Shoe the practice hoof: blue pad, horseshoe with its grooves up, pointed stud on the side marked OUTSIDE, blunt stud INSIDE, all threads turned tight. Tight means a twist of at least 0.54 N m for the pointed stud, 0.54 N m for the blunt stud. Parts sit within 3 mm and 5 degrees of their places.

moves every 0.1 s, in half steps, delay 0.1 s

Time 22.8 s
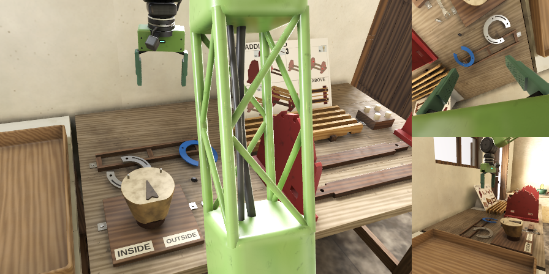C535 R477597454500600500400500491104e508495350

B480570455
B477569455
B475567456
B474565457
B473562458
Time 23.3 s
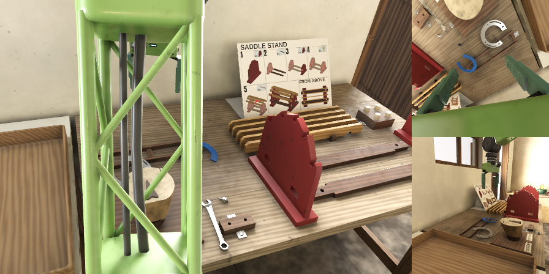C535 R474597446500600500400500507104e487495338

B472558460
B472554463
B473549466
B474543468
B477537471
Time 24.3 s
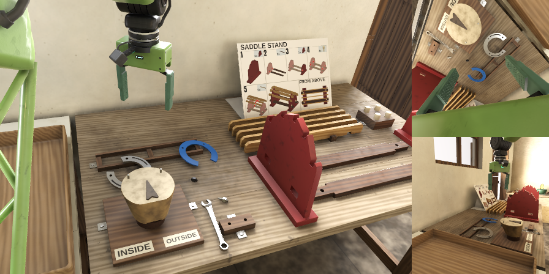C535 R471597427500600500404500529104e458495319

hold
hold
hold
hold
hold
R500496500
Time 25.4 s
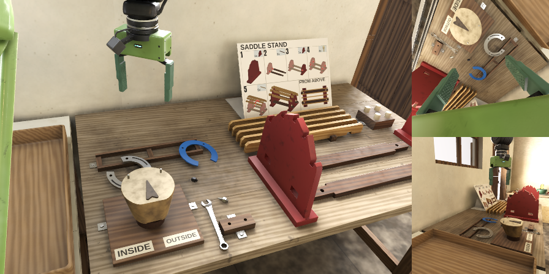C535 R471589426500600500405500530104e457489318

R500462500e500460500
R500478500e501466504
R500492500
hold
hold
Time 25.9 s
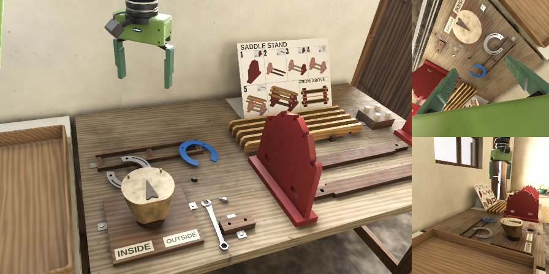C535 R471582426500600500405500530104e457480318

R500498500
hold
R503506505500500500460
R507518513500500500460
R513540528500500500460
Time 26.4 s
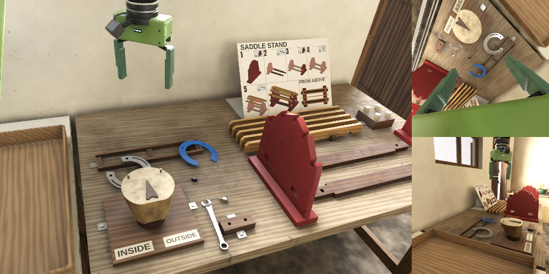C535 R471583427500600500405500530100e457481318

R521562544500502502460
R526582560499504504460
R530594565499506506464
R531598569499506506500
R533598568501506506500
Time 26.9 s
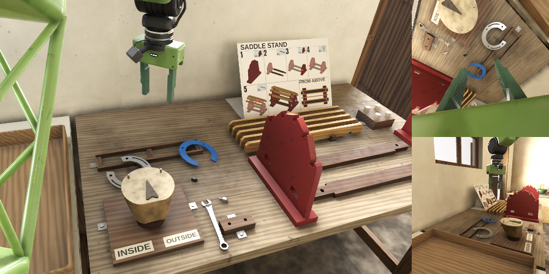C535 R477603440497600499406497533050e462490334

R532598568501506506500
R532598568501506506500
R531600569501506506500
R530600567501508506500
R532598566501508506500
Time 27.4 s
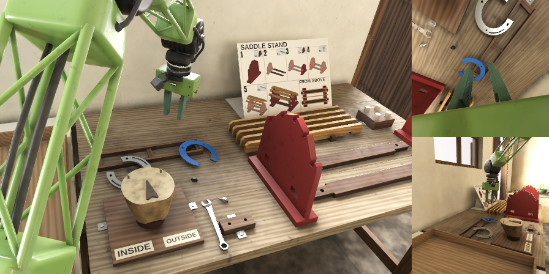C535 R485629459491600499408492538032e470510357

R532600566501506504500
R529598563501506504500
R524592558501506506500
R521574546501506504500
R513552530500504502500
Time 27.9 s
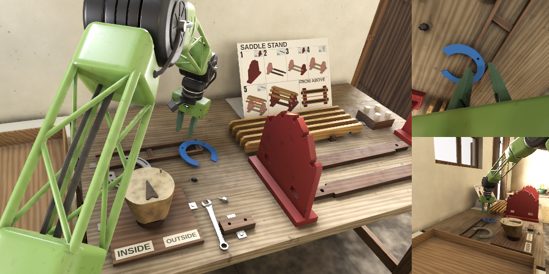C535 R493655475486599500411487544032e478533376

R505528513502502501500
hold
R502502500
hold
hold
hold
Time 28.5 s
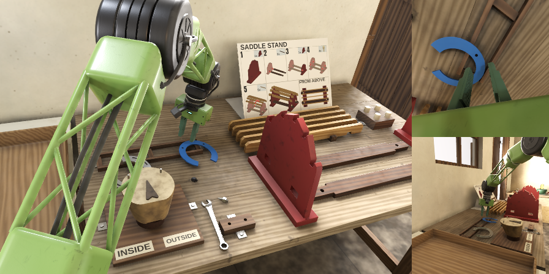C535 R494660478485599501412486545032e480540380

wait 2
R500508502498508500500
R501518504498516499500
R502534508496524499500
R500538508496528499500
R499534506498520500500
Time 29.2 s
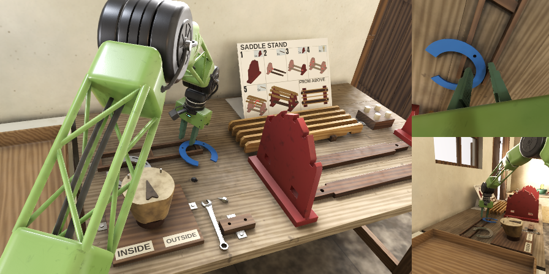C535 R494665479486599500419488557032e480542382

R498520500500508500500
hold
R500504500
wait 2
R500502500500500500468
hold
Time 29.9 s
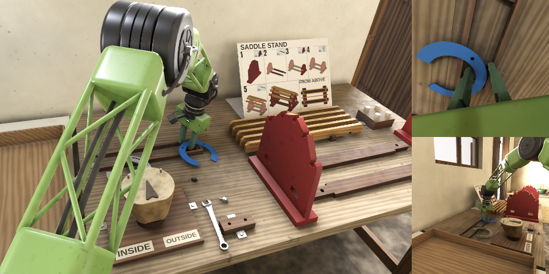C535 R494669480486599501422488562032e481545384

hold
hold
hold
hold
R500486500
R500468498
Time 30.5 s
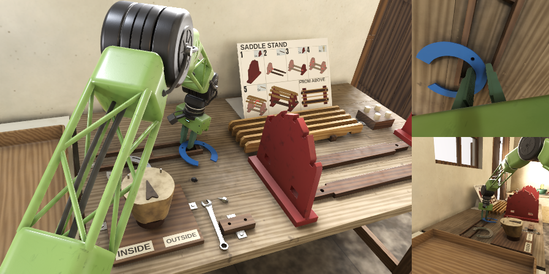C535 R494669480486599501422488562023e481545384

R496440491500502498500
R491422479497504497500
R480412458497506495500
R473418438497508495500
R465428420497508495500
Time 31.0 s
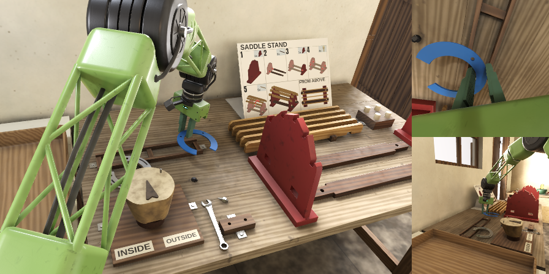C535 R492653475488599500424491564023e477533377

R459442411497506495500
R455456404498506492500
R454466400498508492500
R453476396497508495500
R451484396497506495500
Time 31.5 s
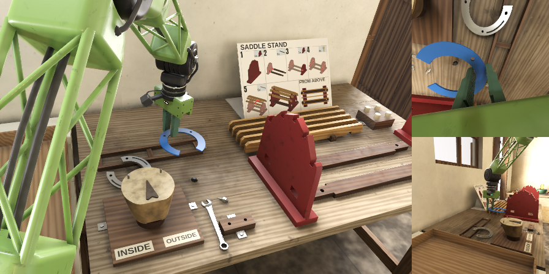C535 R482639451494600500428496569023e468510358

R451490396499506494500
R453494398499508494500
R455504404499506496500
R459510413499504496500
R473514437500504498500
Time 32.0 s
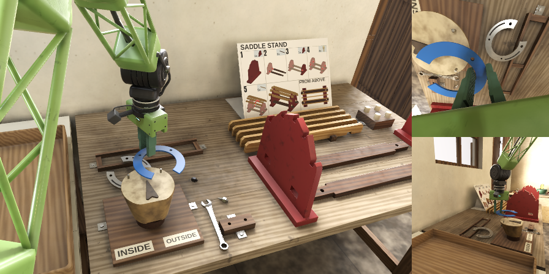C535 R469637424499600500432499574023e459494340

R484516465
R493512487498502500500
hold
hold
hold
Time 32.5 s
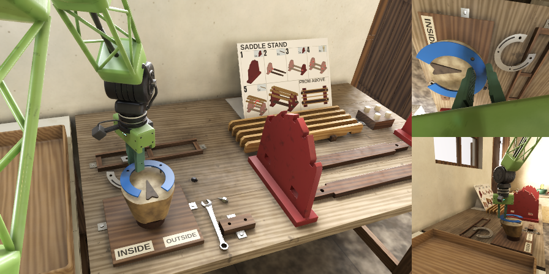C535 R465640414500600499434501575023e457491337

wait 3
R502502500
R501504498
R501508498502500500500
R500508498
R500510498
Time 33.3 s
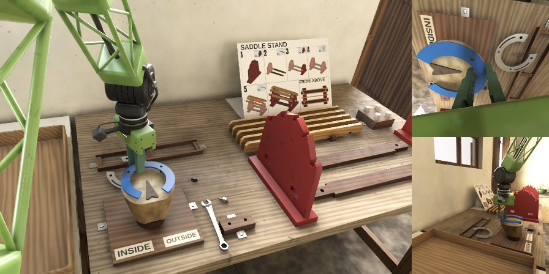C535 R466641414500600500434500575023e457492337

R500510498500500502500
R500510500
R502512500
R500512500
R500510502
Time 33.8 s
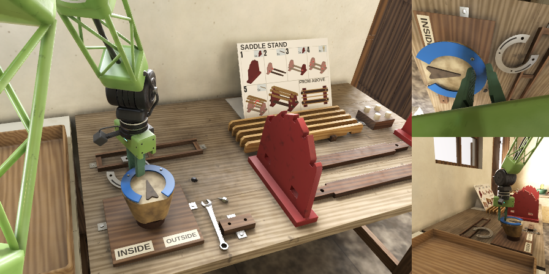C535 R465644414499600501434499575023e458493338

hold
R500504502
hold
hold
R500500500
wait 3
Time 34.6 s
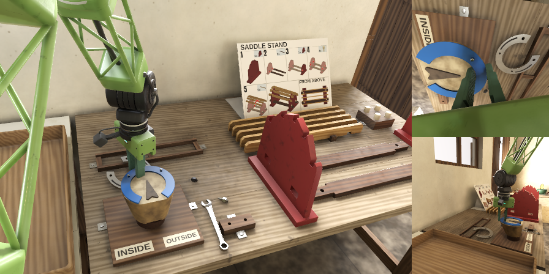C535 R465644414499600501434499575023e458493339

R500500500500500500510
R500500500500500500508
hold
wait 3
R502490500
R503476503500502500500
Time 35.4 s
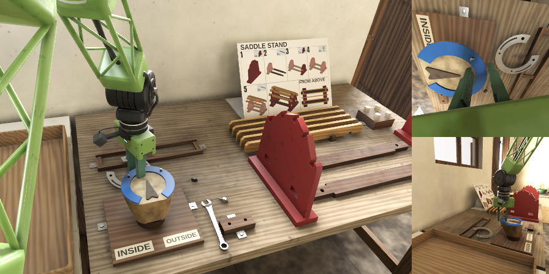C535 R465644414499600501434499575030e457493339

R502454516502520500500
R501446531502542501500
R502468551505564505500
R505504567505578505500
R504532571504582507500
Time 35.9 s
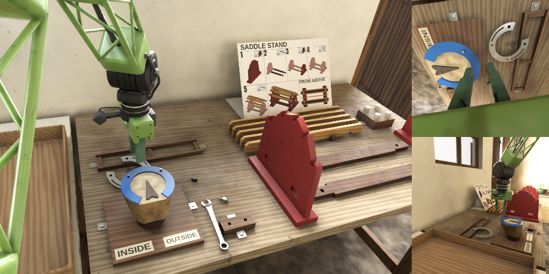C535 R466634420499600503458497591031e457491336

R503538565504584507500
R504546561506584507500
R502554559506584509500
R502558553505584511500
R503562547503584512500
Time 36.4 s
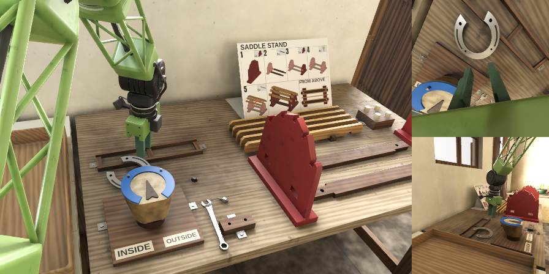C535 R467645437496600509534493594031e459501350

R502564536503580512500
R502560526502574510500
R502546516502554508500
R499528506503534505500
R500512502502516501500
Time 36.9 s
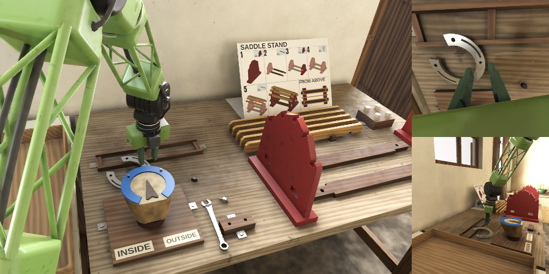C535 R467661446494599513586498552031e461512361

hold
R498500500500500500500
hold
R500500500
hold
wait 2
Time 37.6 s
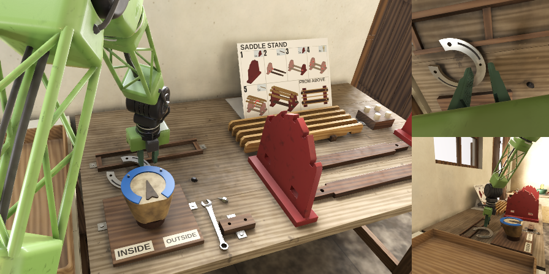C535 R467662447494599515589499545031e461513362

R500508500
R499518502
R499530504498500499500
R499536502
R499532502
R499520502
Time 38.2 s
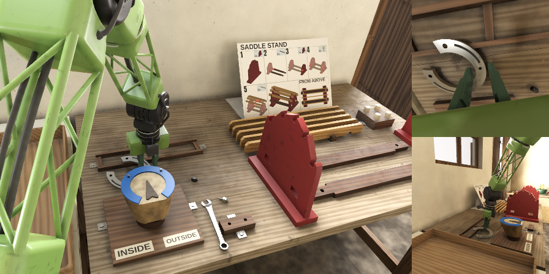C535 R467668447495599514589498545031e461516365

hold
hold
hold
R500500500500500500469
hold
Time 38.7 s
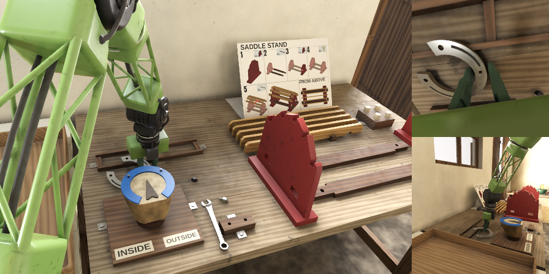C535 R467670448495599514589498545031e461518367

hold
hold
hold
hold
R500488500
R500470500500498500500
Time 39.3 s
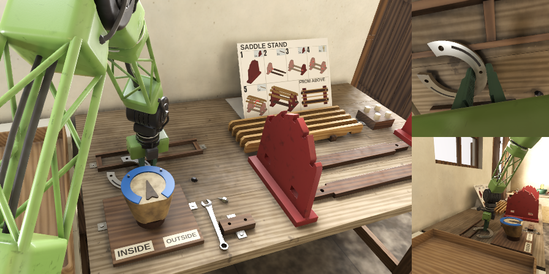C535 R467670448495599514589498545023e461518367

R500440498500488498500
R500414498499472496500
R499396496499448494500
R499388496498428492500
R500386492498418490500
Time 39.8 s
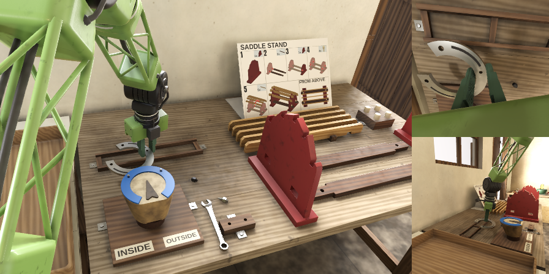C535 R467651447495599512572495569023e460509358

R499384488498416490500
R497386480498416490500
R497390470498416492500
R492406448496418493500
R489428427496418493500
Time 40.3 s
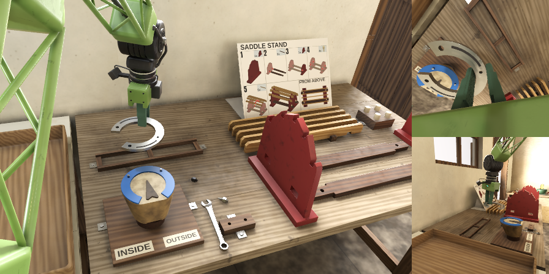C535 R466621441497600508502492600023e458495342

R487472409496416493500
R487516400495416495500
R486554407495418495500
R489572416495418495500
R490580430495422495500
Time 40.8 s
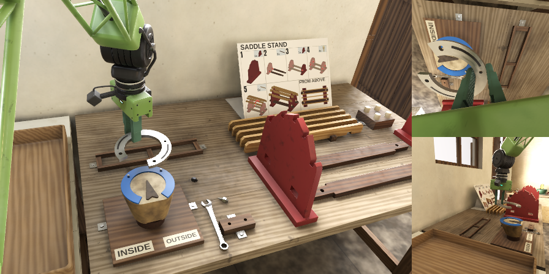C535 R463623418498600504431496572023e455485327

R494578448495430495500
R497560468495448495500
R499538486495468497500
R499518496498484499500
hold
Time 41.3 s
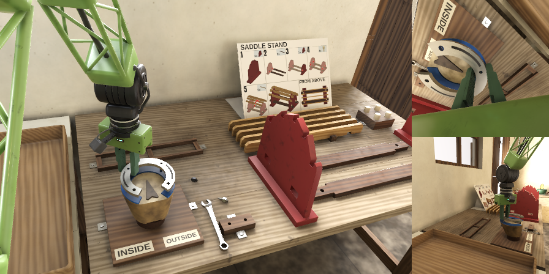C535 R462639408500600500405500531023e455488332

hold
hold
R500498500500500498500
hold
hold
R500500500
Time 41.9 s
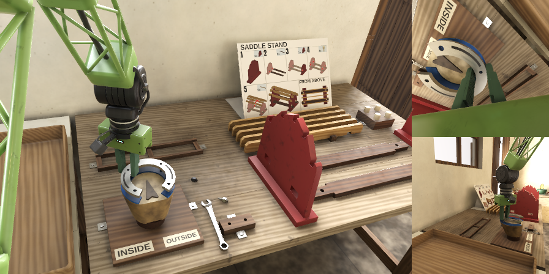C535 R462639408500600500405500530023e455489332

R500504500500502498500
R500506500
R500508500499502496500
R500508500
R500510500
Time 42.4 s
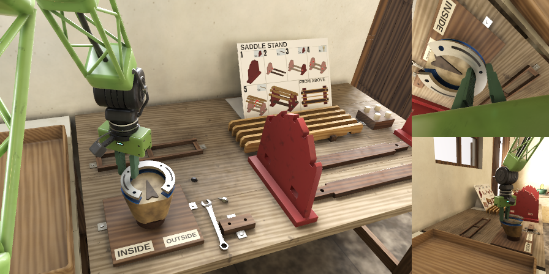C535 R462641408501600499405501532023e455489334

R502508500
R500508500
R500504500
hold
R500498500
hold
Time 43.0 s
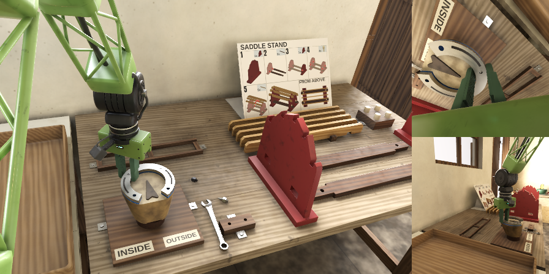C535 R462643408501600499405501532023e455490335

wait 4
R502500500500500500510
R502500500498500500507
hold
R500500500500500500500
hold
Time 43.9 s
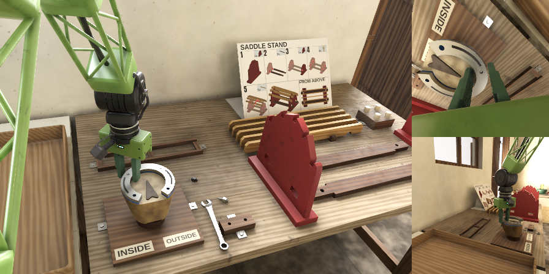C535 R462643408501600499405501532030e455491336

R500500500
hold
hold
hold
R500484500
R504468501500502500500
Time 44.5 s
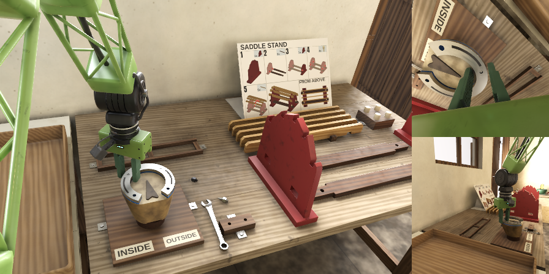C535 R462643408501600499405501532030e455490335

R532452505500516500500
R562452512500532500500
R594470517500548500500
R612498523500558500500
R621522525500564500500
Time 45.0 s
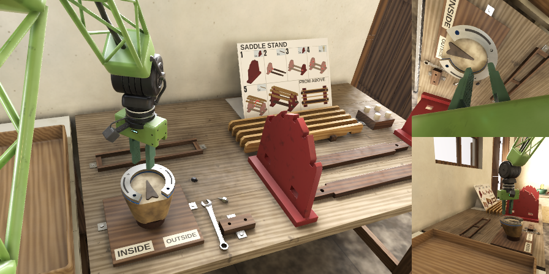C535 R474633410501600499414501551030e461488331

R620532521502566500500
R616542520502566500500
R612552521500566500500
R605564520500566498500
R597574518501564498500
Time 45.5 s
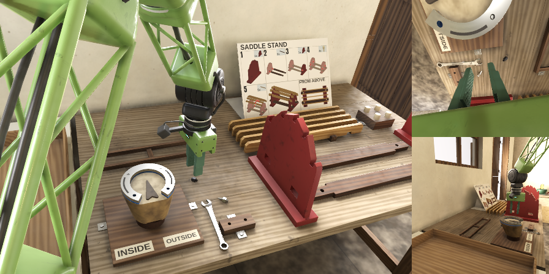C535 R505642417499600499459501591030e480497340

R577582515501560498500
R558584511502556500500
R532568507500542500500
R515544503500526500500
R500520502
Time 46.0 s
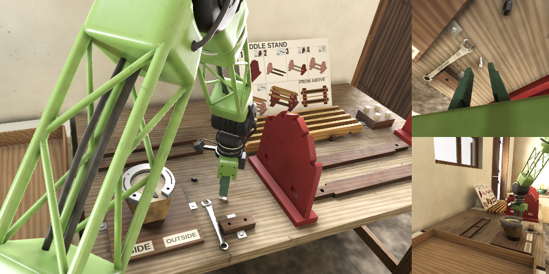C535 R524663420499600499510501599030e494511352

hold
hold
hold
hold
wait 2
R500506498500510500494
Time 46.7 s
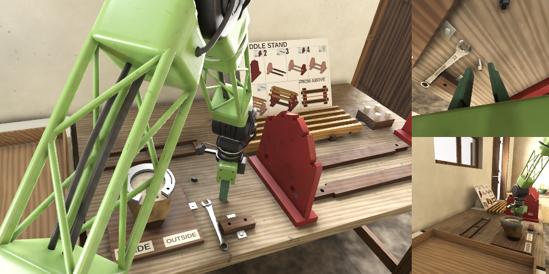C535 R524665421499600499515501599030e495513353

R500516498501520498500
R500528498501524498500
R498534499500524500500
R500530500500516500500
R500520500
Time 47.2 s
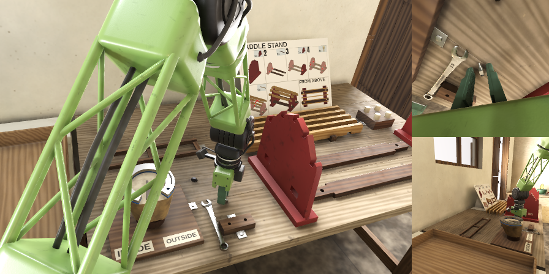C535 R524671420500600500532500595024e496515355

R500508500
hold
hold
R500502500500500500475
hold
hold
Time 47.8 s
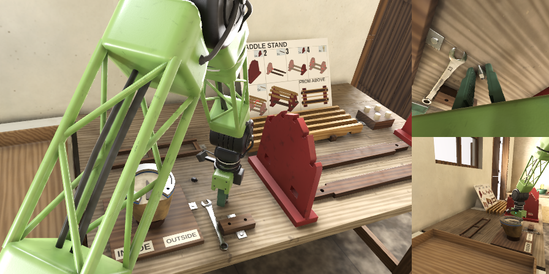C535 R524673420500600500533500594017e496517357

hold
hold
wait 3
R500484500
R498468499499500502500
R483448488489500515500
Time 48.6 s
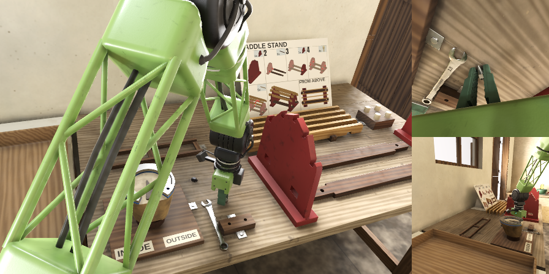C535 R524672420500600500533500594013e496516356

R465440475479500532500
R447436465475500549500
R436432462476500565500
R427428460486500579500
R419422460496502589500
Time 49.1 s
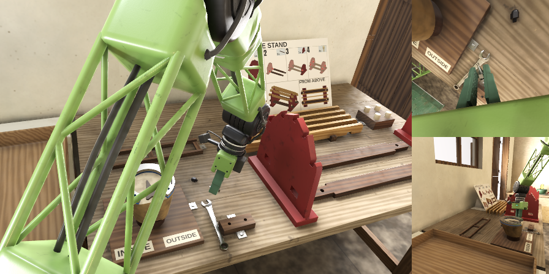C535 R513656413469594484528525592013e499513352

R417420462511508592500
R420422465525514591500
R425428468539520585500
R430436471545526578500
R441456475548530565500
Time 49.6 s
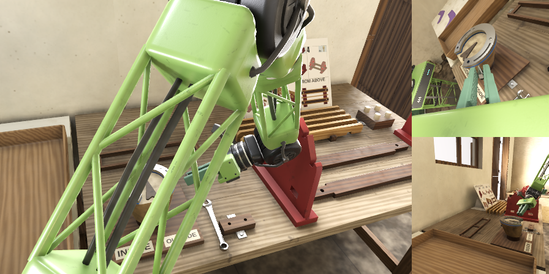C535 R492636403411546498512527595013e512515346

R452476478547532551500
R473496488535526535500
R489506496523518521500
R498510500
hold
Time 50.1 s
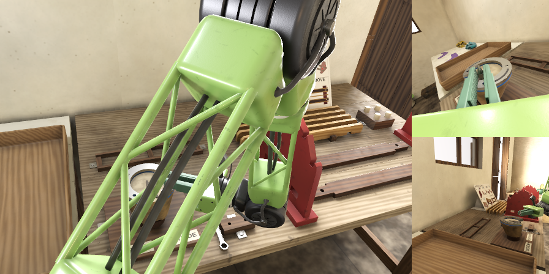C535 R482631399404502529529501596013e520521348

R500500498500500500500
hold
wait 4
R500502500
R500504500
R500508500
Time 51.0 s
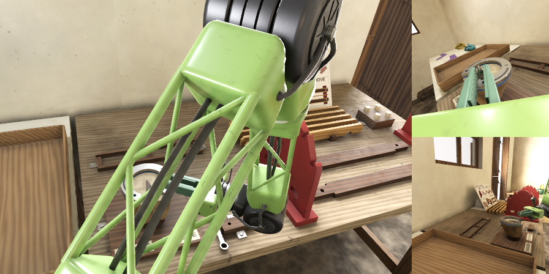C535 R482631399405500530530500595013e521522348

R500510500500500502500
R500512500
R500510502
R500506500
hold
